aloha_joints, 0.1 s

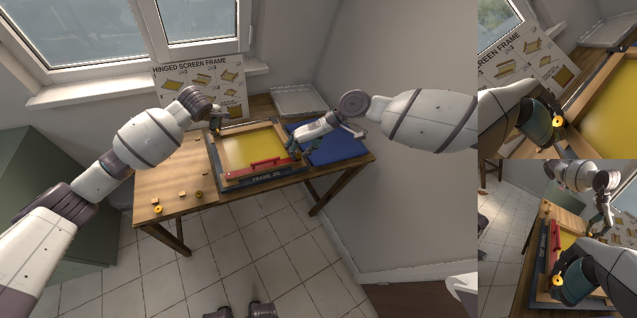R joints 85 72 -81 108 107 -53 -55, 586 -310 81, -2 -1 -100, 20 98 -1, 19, tips 21 40 153, 33 79 154, 9 78 154. L joints 70 27 -56 100 29 -77 43, 768 18 79, 0 1 -100, -97 22 0, 18, tips 22 -38 153, 34 -78 154, 8 -75 154. Torso joints 486. Base. Head -8 54. Camera 184 -10 641, 59 -8 -80, -13 -99 0
[1.219, 0.480, -0.986, 1.738, 0.505, -1.348, 0.749, 0.15, 0.022, -0.038, 0.153, 0.034, -0.078, 0.154, 0.008, -0.075, 0.154, 1.485, 1.249, -1.412, 1.878, 1.868, -0.921, -0.960, 0.16, 0.021, 0.040, 0.153, 0.033, 0.079, 0.154, 0.009, 0.078, 0.154, 0.486, 0.000, 0.000, 0.000, -0.134, 0.935]

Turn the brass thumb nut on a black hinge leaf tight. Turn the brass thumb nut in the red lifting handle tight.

[1.251, 0.536, -1.006, 1.705, 0.734, -1.167, 0.431, 0.03, 0.021, -0.045, 0.151, 0.033, -0.074, 0.153, 0.008, -0.072, 0.153, 1.474, 1.309, -1.435, 1.978, 1.657, -0.741, -0.553, 0.03, 0.022, 0.048, 0.150, 0.033, 0.074, 0.153, 0.008, 0.073, 0.152, 0.486, 0.000, 0.000, 0.000, -0.133, 0.935]
